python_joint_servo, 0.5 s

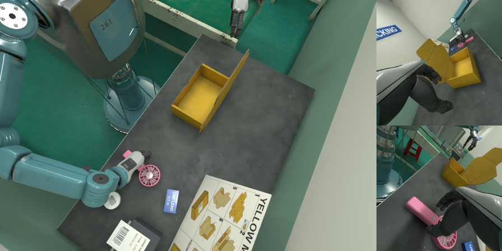R joints 52 68 -58 85 112 -66 -78, 446 -365 843, 0 0 -100, 17 99 0, 52, tips 15 13 125, 21 80 126, 4 80 125. L joints 40 56 -19 105 95 -70 -35, 490 254 993, 12 -23 -97, -45 85 -26, 60, tips 15 -9 124, 21 -84 125, 4 -84 125. Torso joints 295. Base. Camera 635 -367 1581, -14 30 -94, 86 51 4
right.servo_j([0.908, 1.180, -1.013, 1.482, 1.957, -1.149, -1.362])
right.gripper.move(0.052)
right.move_thumb(0.015, 0.013, 0.125)
right.move_index(0.021, 0.080, 0.126)
right.move_middle(0.004, 0.080, 0.125)
left.servo_j([0.696, 0.969, -0.330, 1.841, 1.653, -1.226, -0.619])
left.gripper.move(0.060)
left.move_thumb(0.015, -0.009, 0.124)
left.move_index(0.021, -0.084, 0.125)
left.move_middle(0.004, -0.084, 0.125)
torso.move(0.295)
base.move(0.000, 0.000, 0.000)

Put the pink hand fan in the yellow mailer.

right.servo_j([0.872, 1.147, -1.018, 1.434, 1.950, -1.121, -1.407])
right.gripper.move(0.036)
right.move_thumb(0.015, 0.020, 0.125)
right.move_index(0.021, 0.070, 0.126)
right.move_middle(0.004, 0.070, 0.125)
left.move_index(0.021, -0.085, 0.125)
